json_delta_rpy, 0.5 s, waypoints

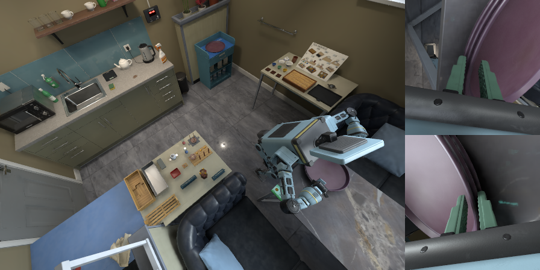R 378 -83 791, -1 54 -84, 1 -84 -54, 17. L 377 261 791, -1 -56 -83, 0 -83 56, 21. Base. Camera 76 -937 2222, -45 23 -86, 60 79 -10

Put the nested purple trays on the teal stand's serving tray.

{"right": {"position": {"x": 0.0, "y": 0.6, "z": 0.2}, "rotation": {"roll": 1.3, "pitch": -0.3, "yaw": -0.2}, "grip": 0.31}, "left": {"position": {"x": -0.5, "y": -0.2, "z": -0.8}, "rotation": {"roll": -0.9, "pitch": 0.3, "yaw": -0.3}, "grip": 0.32}, "base": {"forward": 0.2, "left": 0.1, "turn_left": 0.0}}
